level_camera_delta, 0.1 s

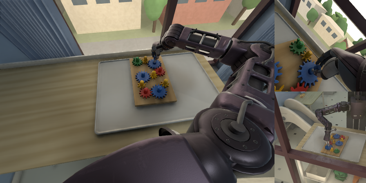R 104 404 479, 0 100 1, -29 0 96, 14, tips 13 24 105, 20 49 105, 5 51 106, -8 35 49, -18 34 44. Base. Camera 495, 0 86 52, 100 0 0

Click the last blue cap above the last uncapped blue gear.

R500508499500500500486t500509498i499496499m500496498r500500500l501499501 B500500500
